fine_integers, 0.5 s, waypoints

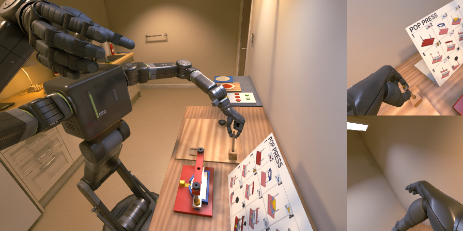R 491 -271 685, 85 35 -39, 45 -88 18, 96, tips 15 -12 123, 21 106 124, 4 106 125, -13 107 122, -28 104 102. L 552 290 153, 2 -27 -96, -100 -4 -1, 2, tips 15 -34 124, 16 -56 125, 7 -45 62, -10 -42 56, -22 -41 51. Base. Camera 693 -460 716, -47 73 -50, 87 49 -10
49129,-27100,68529,-24279,-7412,-16694,9600,1495,-1204,12306,2111,10564,12424,395,10632,12533,-1254,10668,12163,-2815,10435,10223,55172,29024,15332,21243,-20335,3013,156,1494,-3387,12395,1611,-5561,12518,666,-4525,6225,-994,-4209,5629,-2169,-4120,5103,0,0,0

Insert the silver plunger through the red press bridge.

49196,-27099,68505,-24272,-7397,-16689,9600,1492,-1200,12307,2113,10562,12425,393,10631,12533,-1256,10666,12164,-2816,10434,10224,55217,29009,16571,21227,-20328,3000,0,1695,-4782,11948,1896,-4217,11985,663,-4526,6214,-1041,-4159,5689,-2097,-4037,5168,1,-6,-1
